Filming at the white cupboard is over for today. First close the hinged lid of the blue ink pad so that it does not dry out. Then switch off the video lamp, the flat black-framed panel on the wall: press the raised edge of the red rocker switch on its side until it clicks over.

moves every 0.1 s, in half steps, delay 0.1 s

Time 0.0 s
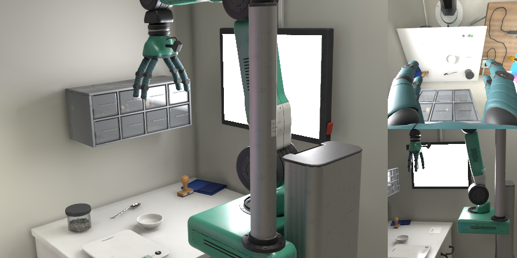C514 R476558586500600500424500435126t518426647i518574647m482574647r482426647e532500535

hold
Rt500498499i500503499m500503499r500497499
Rt500490495i500510495m500510495r500490495
Rt500481488i500520489m500520489r500480489
Rt500478483i500524484m500524484r500476484
Rt500483485i500519486m500519486r500481486
Rt500491491
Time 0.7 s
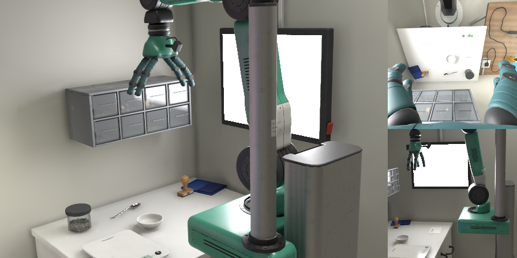C514 R476558586500600500424500435126t518404632i518595634m482595634r482405634e532500535

Rt500497497
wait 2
R505512496499496497500
R514532492499490495500
R525556493501482491500
R535574504501476487500
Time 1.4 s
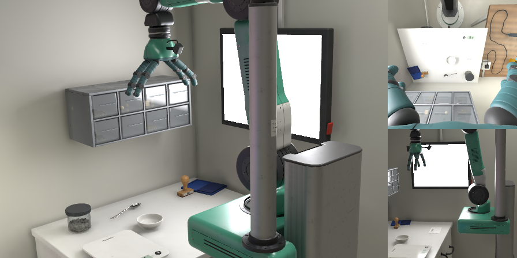C514 R477561585502600499426501433126t518400627i518601629m482601629r482399629e533500535

R543584518500472484500
R548590533500470484500
R549592543500470484500
R548588549501470482500
R548586556499468481500
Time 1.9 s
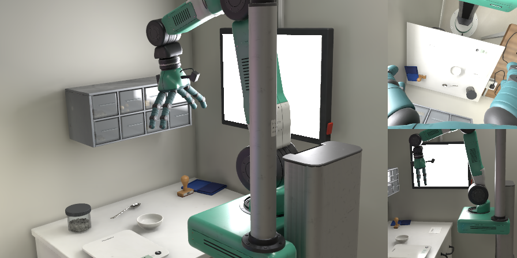C514 R488581589514599501444509418126t518400627i518601629m482601629r482399629e531500538

R546584559499468481500
R547582562501468482500
R546580564501468482500
R544578567501468482500
R542578571501468482500
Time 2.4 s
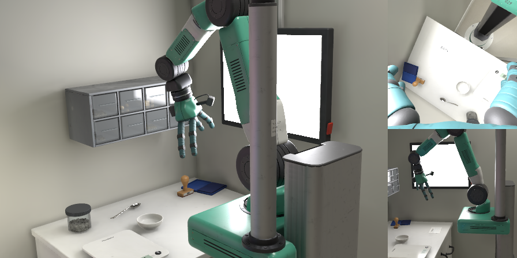C514 R502605606530595507474515405126t518400627i518601629m482601629r482399629e522504552

R540578574503468483500
R539576576503468483500
R535574578501468482500
R534572580501468482500
R532572584501468482500
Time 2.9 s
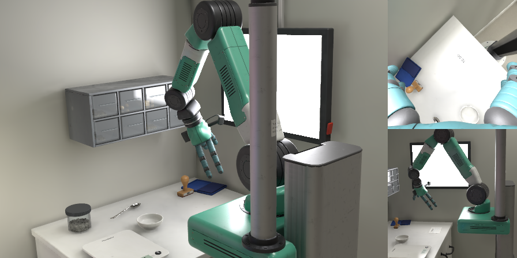C514 R513626625541590517506516402126t518400627i518601629m482601629r482399629e514514571

R530568587503468483500
R527568589504468481500
R526566591504468481500
R520562593501468482500
R515558597503468483500
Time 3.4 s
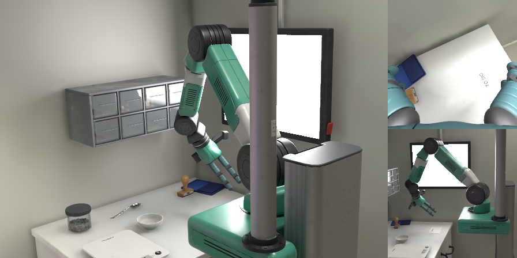C514 R522644648548582530536513408126t518400627i518601629m482601629r482399629e510530591

R511556601503468483500
R505554602503468483500
R500546599503468483500
R494538594502470485500
R489526579503476488500
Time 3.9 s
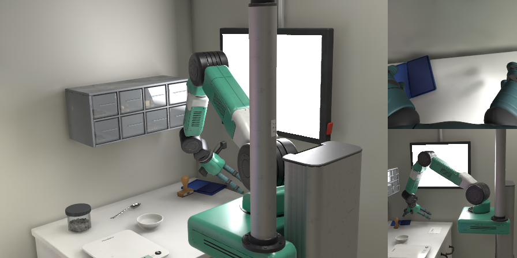C514 R525659673550575544563504422126t518400627i518601629m482601629r482399629e509549607

R488516560503482490500
R491506536503490495500
R495502516
hold
R499498502
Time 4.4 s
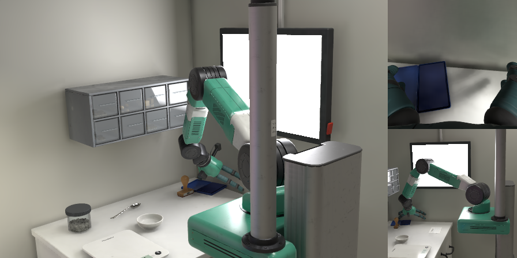C514 R523663687548571551573500431126t518400627i518601629m482601629r482399629e509559611

hold
R498502499
R497518498498502499500
R495530497
R497530498497502501500
R499520497498500499500
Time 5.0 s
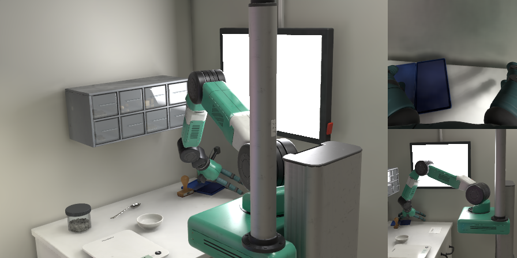C514 R522666686549571550572499431126t518400627i518601629m482601629r482399629e508562612

R505512496498500499500
R507506492498500499500
R515502486
R521502480
R527502477
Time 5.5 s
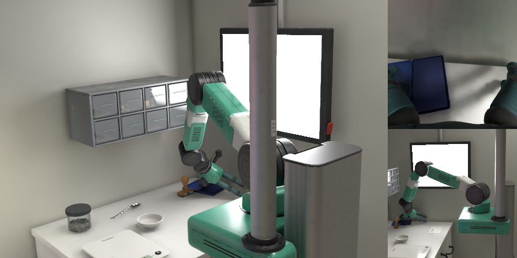C514 R524669684549572549572498430126t518400627i518601629m482601629r482398629e508563613

R528502475
R526500476
R518500481r500499499
hold
R504502498
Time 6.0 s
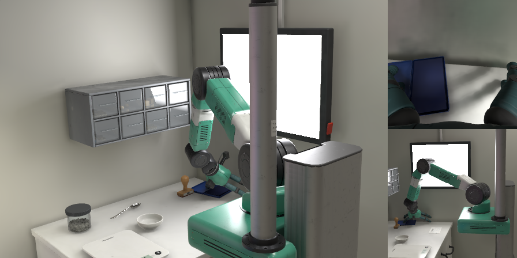C514 R530669679549572549572498431126t518400627i518601629m482601629r482398629e511559612

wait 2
R499498502
R495486504498498499500
R489476512500494500500r500499499
R475474527502492501500r500499499
R460484541502490501500
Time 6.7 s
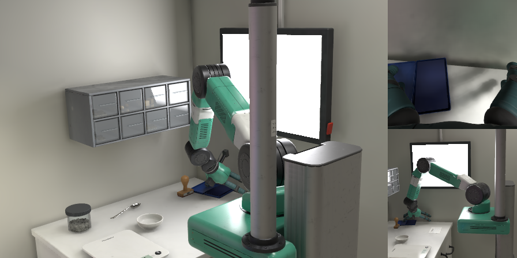C514 R529667680548572550573498432126t518400627i518601629m482601629r482398629e512557612

R451496548501490503500
R450506547501490503500
R456508539502492501500
R465510528500492500500
R482506515
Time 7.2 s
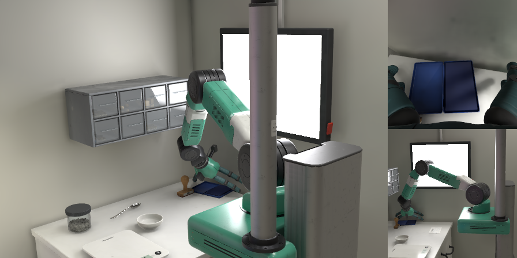C514 R519666690543572554578500438126t518400627i518601629m482601629r482398629e508562612

R495502504
hold
hold
hold
R498504503t500513511i500487509m500487509r500513509
R494508506501502503500
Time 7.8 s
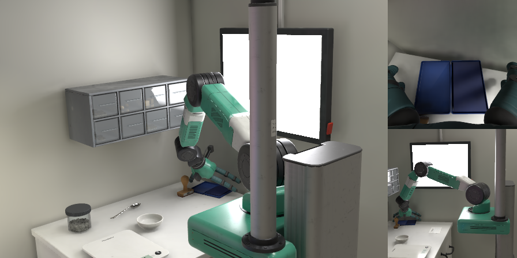C514 R515667693542572555580500440126t518400627i518601629m482601629r482398629e507564613

R494510506t500512510i500488508m500488508r500512508
Rt500512508i500492505m500492505r500508505
Rt500512507i500486508m500486508r500513508
R500502500t500511506i500485508m500485508r500515508
R500502500t500508504i500487506m500487506r500514506
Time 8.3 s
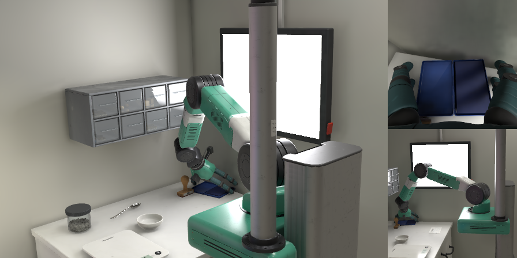C514 R514668694542573555579501439126t518420643i518584641m482584641r482415641e507565613

Rt500506502i500489503m500492503r500503501
Rt500505501i500488501m500499500r500499500
Rt500504500i500488500r500498499
Rt500504500i500496500m500501500
Rt500506500i500497500m500501500
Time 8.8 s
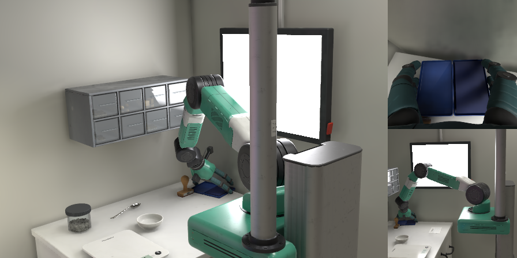C514 R514668694542573555579500439116t518431647i518563647m482580643r482420643e507565613

Rt500507500i500500499r500501500
Rt500499501i500493501m500493503r500507503
R501496498507500504500t500501501i500488501m500487505r500513505
R504488498515500511500t500501501
R506482494520500517500t500503501i500492501
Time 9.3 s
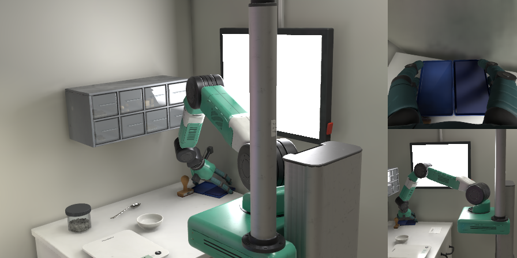C514 R514668694542572555579501439106t518436648i518558647m482581643r482422644e507565613

R507480492524500519500r500510504
R508480491524502519500
R509482489524502519500
R511484488524502519500
R510486487522502518500
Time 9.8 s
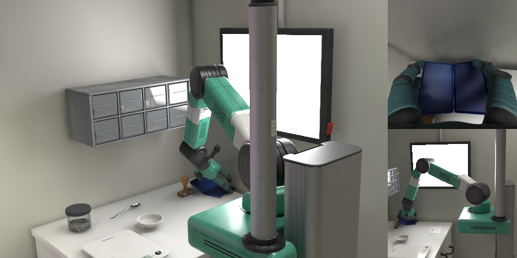C514 R516662692532565569577526441093t518439649i518548648m482577644r482425646e510557611

R510488487519502516500m500492503
R511490488518502513500t500505499i500495499m500487505r500512504
R513494489518502513500
R512496491516502512500t500505499m500490504
R509498492515504511500i500498500
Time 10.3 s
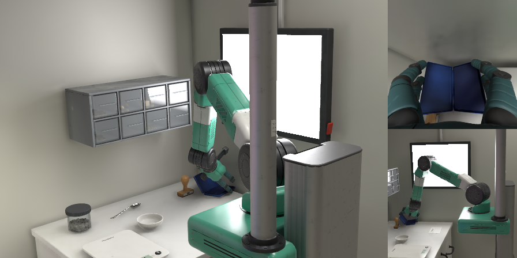C514 R519659688525556579571546446085t518443648i518544648m482569648r482431648e513554611

R509500492513504510500i500499500r500508502
R509500492513502510500t500503500i500496499m500491501r500510501
R511502493513502510500t500504500i500496499m500492500r500510501
R511502493513502510500i500496500m500493500r500509501
R512502491511502509500t500493499i500519500m500502497r500501498
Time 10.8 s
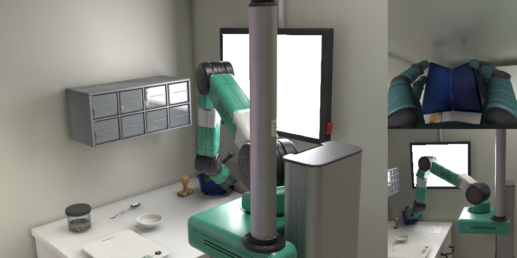C514 R521658686521548585564559451076t518448648i518540647m482561650r482437649e514556612

R516496488499502497500m500503496r500501497
R520490486489502482500m500500496r500502497
R521482484481500473500m500499498r500505497
R521480484478500471500m500499500
R518482485476504470500r500504500
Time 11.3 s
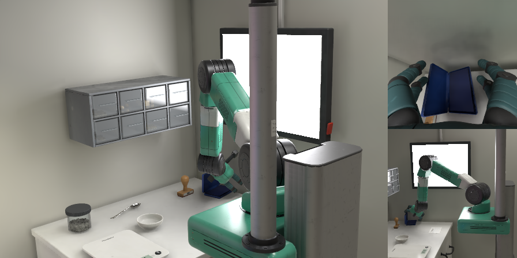C514 R526656683526549584568553449101t518441647i518558647m482560646r482439645e516553611

R515486486476506470500i500501500
R511490485480508475500r500501502
R511494485483508481500r500499502
R510498487487508483500
R510502487488510484500r500499501
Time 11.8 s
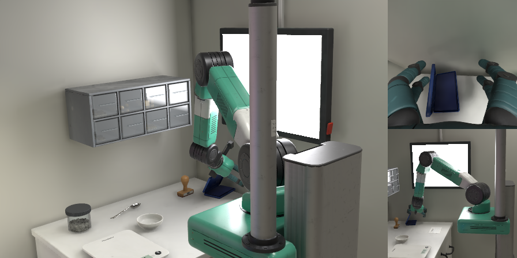C514 R530653678542556572574525438102t518441647i518559647m482560646r482442646e513547607

R513512482487514483500
R516524477482518483500
R514534480484518484500
R508538486486516488500
R502526492
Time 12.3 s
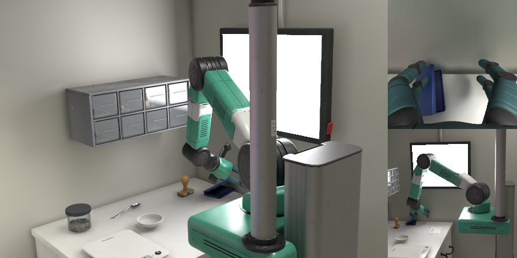C514 R534657673558557558568505427102t518441647i518559647m482560646r482441647e509552608

hold
R501500498500500500500
hold
hold
R512502486498498499500t500489500i500511500m500510501r500489500
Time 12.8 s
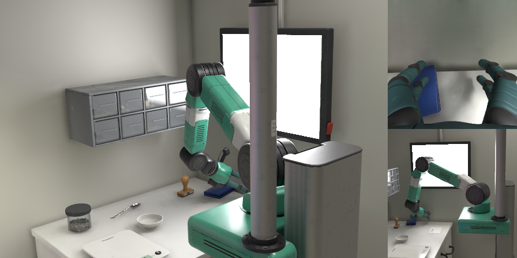C514 R534660672562557553565501424102t518441647i518559647m482560646r482441647e507556609

R522506474i500515500m500514501r500485500
R518512478500498500500m500511500
R507516492t500494500
R501518498
R500516500m500501500
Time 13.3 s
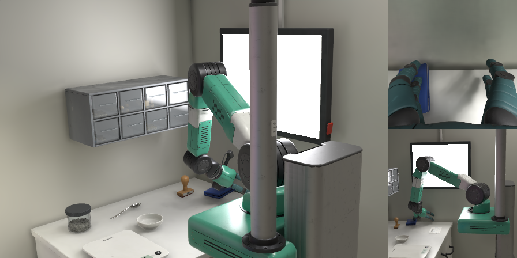C514 R537663668562557554566500425126t518428647i518574647m482573647r482425647e508556610

R499514502r500501500
R497512505r500502500
R490506513
R483502520r500503501
R478502526
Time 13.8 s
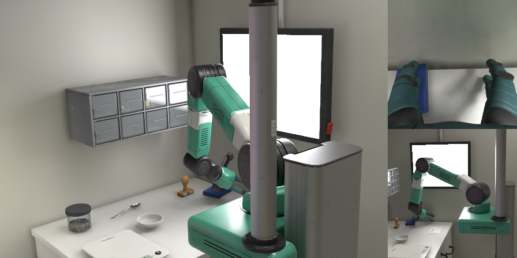C514 R537664669561557555566502425126t518425647i518574647m482574647r482424646e508557610

R475504527r500503502
R477504524
R484504519
R492506509
hold
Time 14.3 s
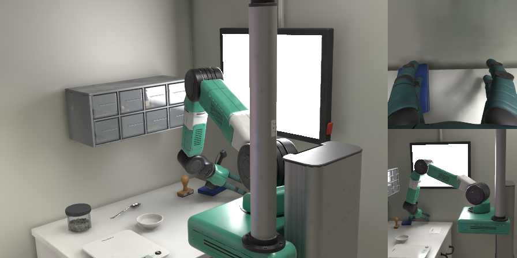C514 R531663675561557554566501425126t518425647i518574647m482574647r482426647e506560611

Rr500501500
hold
hold
R500488500498500499500
R497468501499500502500
R481454501504496514500r500500499
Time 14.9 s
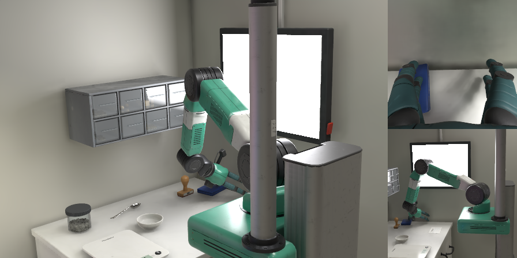C514 R531662676561557554566502424126t518426647i518574647m482574647r482427647e506559610

R464452498507494525500r500499500
R454448492507492532500
R454442483506492538500r500499500
R463436469503492539500
R474434457500494539500
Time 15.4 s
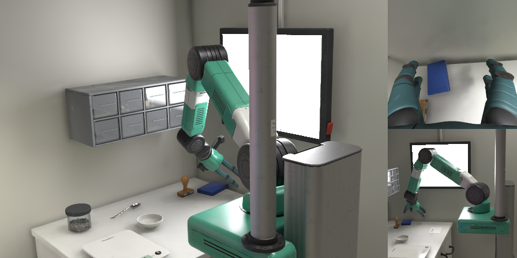C514 R521648674541568561567523429126t518426647i518574647m482574647r482426647e509542602

R486436445497498540500
R496438435495502541500
R507444428491506539500
R517448427490508538500
R523454425490510538500
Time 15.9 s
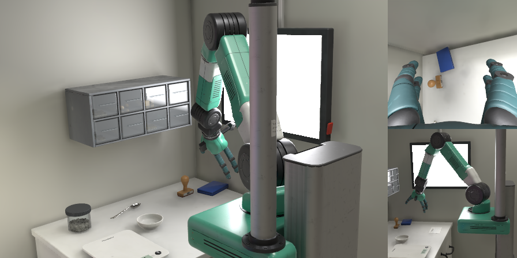C514 R518634659517579559556542428126t518426647i518574647m482574647r482426647e520520585

R527456426489512535500
R532462426487514534500
R535464428487518534500
R540466426488520532500
R540468426486522531500
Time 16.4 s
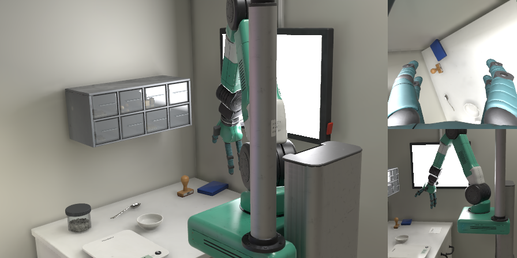C514 R525621638495587550528549417126t518426647i518574647m482574647r482426647e534507565

R542472427486522529500
R543476430484524528500
R545476431485526526500
R544476433486528524500
R544476436484530523500
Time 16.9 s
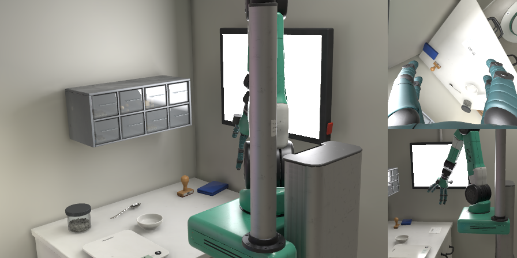C514 R535614620483589542500543410126t518426647i518574647m482574647r482426647e542501545

R543476437485530521500
R544476440486532520500
R545478443486532520500
R544478444487532518500
R544478449486534515500
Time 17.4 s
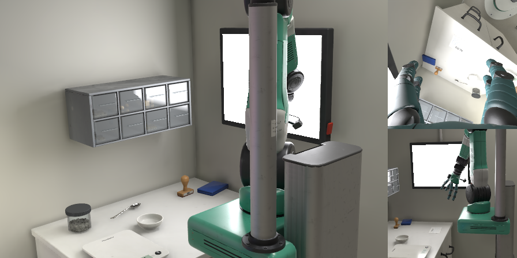C514 R547607602475589537464527411126t518426647i518574647m482574647r482426647e542499529

R544478449486534515500
R544480452486534515500
R545480454486534515500
R544480456486534515500
R544480456488534514500
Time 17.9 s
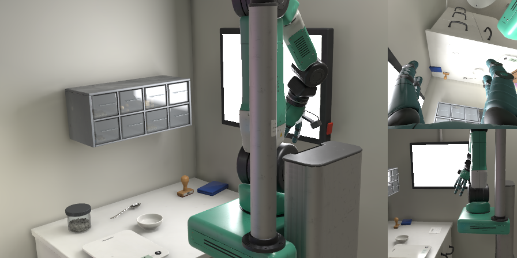C514 R558601589473590535435510425126t518426647i518574647m482574647r482426647e536499521

R545478459486534513500
R546476460485534514500
R550476462484532516500
R556476463483532518500
R560472465481530517500
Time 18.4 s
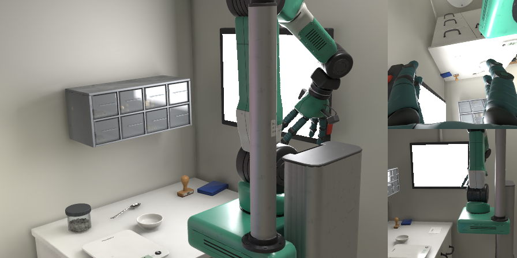C514 R569596579471590533416493446126t518426647i518574647m482574647r482426647e534499522

R563468472479526516500
R565466480479522516500
R561466494481514512500
R551470504485506510500
R527482506491500504500
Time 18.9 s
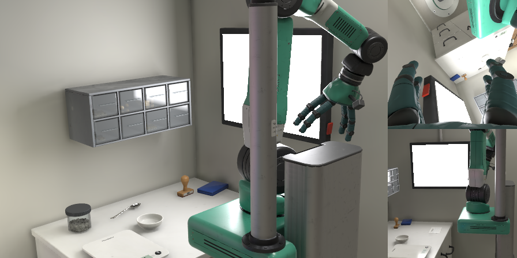C514 R585587572465590524409473468126t518426647i518574647m482574647r482426647e544499529

hold
R499500502
hold
hold
hold
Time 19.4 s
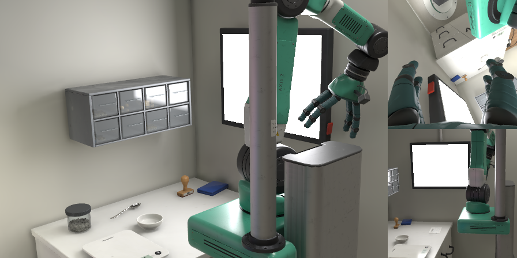C514 R589585573463591520410470469126t518426647i518574647m482574647r482426647e548499531

R486498520
R477496540
R470496547
R470498543
R473500531
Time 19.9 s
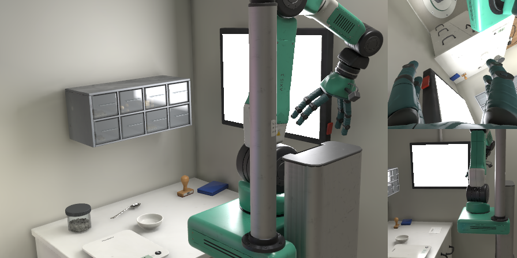C514 R584584580463591520410470469126t518426647i518574647m482574647r482426647e547499531

R478500517
R483500509
R484502507502500501500
Rr500505502
hold
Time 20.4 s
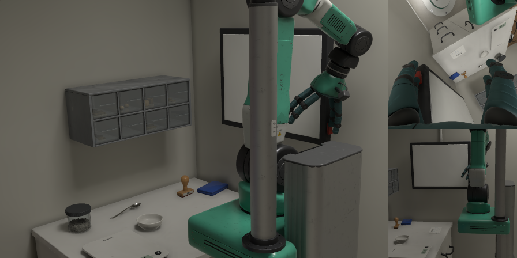C514 R580584584464591521409471471126t518426647i518574647m482574647r482421644e545499530

R496502502r500508504
Rr500509504
Rr500510504
R501502494r500511505
R513502478r500512505
